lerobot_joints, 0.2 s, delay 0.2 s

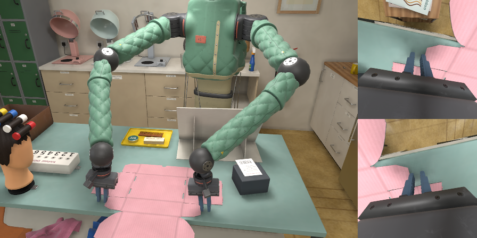R joints 81 20 -117 52 94 -60 21, 1010 -229 894, 8 -9 -99, 22 -97 11, 16. L joints 82 23 -115 67 86 -64 56, 934 172 895, 4 12 -99, 14 -98 -11, 16. Torso joints 893. Base. Camera 1652 298 1638, -85 -27 -45, -30 95 0
{"right_j1.pos": 80.9, "right_j2.pos": 20.3, "right_j3.pos": -116.7, "right_j4.pos": 51.5, "right_j5.pos": 94.1, "right_j6.pos": -60.0, "right_j7.pos": 21.0, "right_grip.pos": 14, "left_j1.pos": 81.5, "left_j2.pos": 23.4, "left_j3.pos": -114.9, "left_j4.pos": 66.8, "left_j5.pos": 86.3, "left_j6.pos": -63.6, "left_j7.pos": 55.7, "left_grip.pos": 14, "t1.pos": 893.1, "forward.pos": 0.0, "left.pos": 0.0, "turn_left.pos": 0.0}

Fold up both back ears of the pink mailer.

{"right_j1.pos": 82.9, "right_j2.pos": 26.2, "right_j3.pos": -118.9, "right_j4.pos": 63.7, "right_j5.pos": 83.9, "right_j6.pos": -44.9, "right_j7.pos": 36.9, "right_grip.pos": 15, "left_j1.pos": 83.9, "left_j2.pos": 26.4, "left_j3.pos": -119.0, "left_j4.pos": 76.8, "left_j5.pos": 70.5, "left_j6.pos": -54.2, "left_j7.pos": 75.3, "left_grip.pos": 15, "t1.pos": 893.5, "forward.pos": 0.2, "left.pos": 0.1, "turn_left.pos": 0.1}
